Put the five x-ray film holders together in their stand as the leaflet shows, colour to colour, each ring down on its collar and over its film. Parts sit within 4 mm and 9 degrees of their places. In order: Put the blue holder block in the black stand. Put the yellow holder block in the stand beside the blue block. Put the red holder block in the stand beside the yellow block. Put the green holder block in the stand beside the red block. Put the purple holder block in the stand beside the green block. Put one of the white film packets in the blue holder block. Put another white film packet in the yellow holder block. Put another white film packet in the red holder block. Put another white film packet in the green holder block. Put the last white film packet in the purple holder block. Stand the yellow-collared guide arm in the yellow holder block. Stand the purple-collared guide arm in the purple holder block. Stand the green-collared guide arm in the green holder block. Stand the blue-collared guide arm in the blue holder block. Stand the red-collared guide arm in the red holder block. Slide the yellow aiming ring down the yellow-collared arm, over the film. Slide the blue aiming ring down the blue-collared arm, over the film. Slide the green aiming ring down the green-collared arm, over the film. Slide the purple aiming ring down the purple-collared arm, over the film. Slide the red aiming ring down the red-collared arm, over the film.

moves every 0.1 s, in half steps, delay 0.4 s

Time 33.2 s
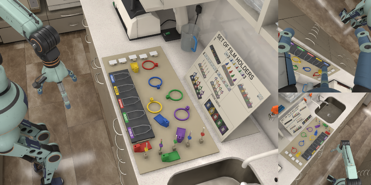C548 R426712443500600500452501588142t500418647i571541647m429541647e357625489

hold
B501499500
B502496498
B505492497
B508487495
B510483494
B512479492
B514476491
B516473489
B517470489
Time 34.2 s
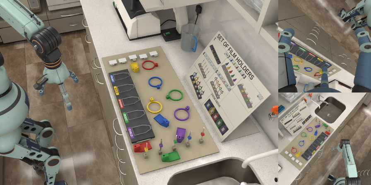C548 R428712441501600500452501588142t500418647i571541647m429541647e361625487

B519467488
B521465487
B521464486
B522463485
B523462485
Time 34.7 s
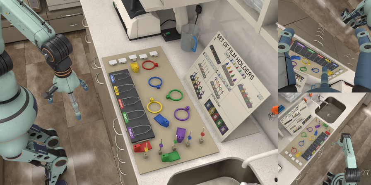C548 R440712429501600500456501590142t500418647i571541647m429541647e373625478

B523461485
B522461485
B522462486
B521464486
B520465487
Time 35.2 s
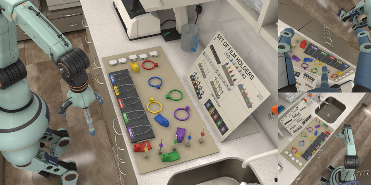C548 R456712411501600500461501592142t500418647i571541647m429541647e392625464

B519467487
B518470488
B517472489
B514476491
B512479492
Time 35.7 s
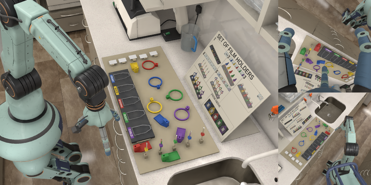C548 R470712394500600500465500594142t500418647i571541647m429541647e410625449

B510483493
B508487495
B506490497
B504494498
hold
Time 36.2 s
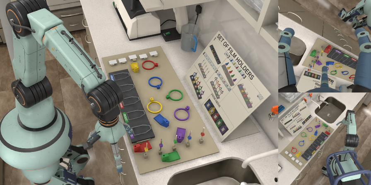C548 R481712378500600500469500595142t500418647i571541647m429541647e422625437

hold
hold
hold
hold
R500504500
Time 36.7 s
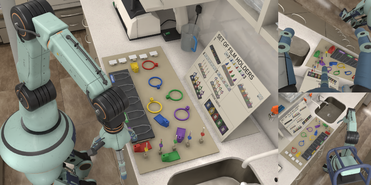C548 R484713374500600500470500596142t500418647i571541647m429541647e426625433

R497518500e501520501
R497536500e500540503
R496548498e501552501
R499546499500500500500e501548501
R503544500e501546501
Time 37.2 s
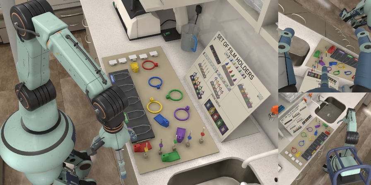C548 R484712374500600500470501596142t500418647i571541647m429541647e426625433

R504538502e500544503
R501524501e497538506
hold
hold
R503500500
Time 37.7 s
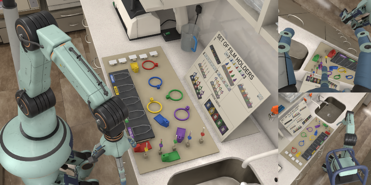C548 R484725374500600499471500596142t500418647i571541647m429541647e426636434

hold
hold
R503500506500504500500t500509500i492495500m508495500
R509500513500508500500t500512500i490494500m510494500
R516502523500516500500t500511500i490495500m510495500
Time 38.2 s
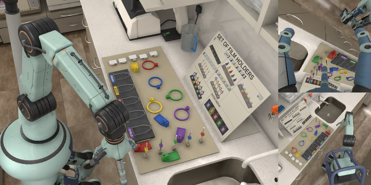C548 R484727374500600500471500596142t500418647i571541647m429541647e426641434

R521504532500522500500t500508499i491495499m509495499
R529508544500530500500t500506500i491495500m509495500
R535512552499536499500t500505500i491494500m509494500
R542516560499540499500t500506500i490494500m510494500
R544518565501546499500t500507500i490494500m510494500
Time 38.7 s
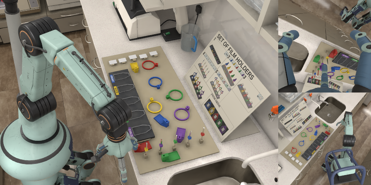C548 R485727376500600500475500597128t500428647i562536647m438536647e426641435

R546520567501546499500t500508500i490495500m510495500
R546518567501546499500t500508500i490494500m510494500
R545518570501548499500t500508500i490494500m510494500
R544520568501548499500t500508500i490494500m510494500
R546520567500546500500t500509500i489494500m511494500
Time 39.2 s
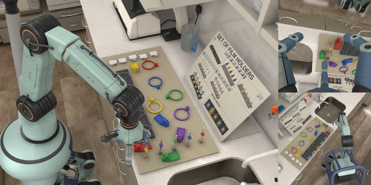C548 R496731391500600499512501599098t500439647i548527647m452527647e428641438

R547520568500546500500t500511500i489494500m511494500
R546520567501546499500t500512500i489494500m511494500
R544520568501548499500t500512500i494496500m506496500
R546520567501548499500t500512500i495497500m505497500
R546524567501546499500t500513500i496498500m504498500
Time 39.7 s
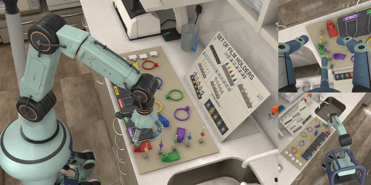C548 R508736410500600499553501585068t500451647i533519647m467519647e433643440

R544528565501544499500t500503499i495497498m505497498
R543534564501544499500t500512496i482490492m518490492
R540540558501542499500t500504499i496497498m504497498
R535544552501538499500t500513496i487493494m513493494
R525544539500528500500t500499502i509505504m491505504
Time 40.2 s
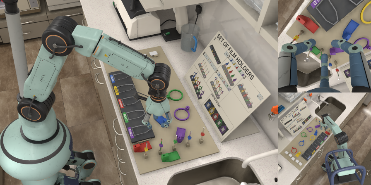C548 R521742428500600499584501555039t500470647i523513647m477513647e442647443

R519544526500518500500
R511536515501510499500
R503526506
R501514501
hold
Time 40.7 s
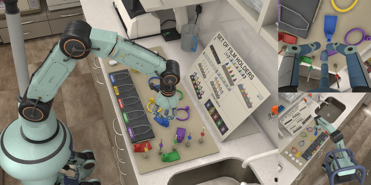C548 R531752443499600499598501522013t500481644i511506642m489506642e452654446

R500500500
hold
R500502500t500505500i496498500m504498500
R501512499
R503524497500502500500t500505500i496498500m504498500
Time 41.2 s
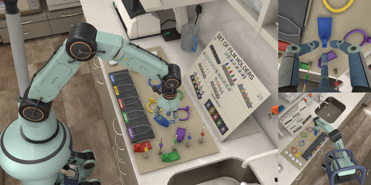C548 R532758445500600500598500517031t500476646i521512646m479512646e455656447

R502528496t500505500i496498500m504498500
R500524497t500505500i496498500m504498500
R500516500t500505500i496497500m504497500
R500508500t500505500i496497500m504497500
Rt500499500i500499500m504497500
Rt500499500m502499500
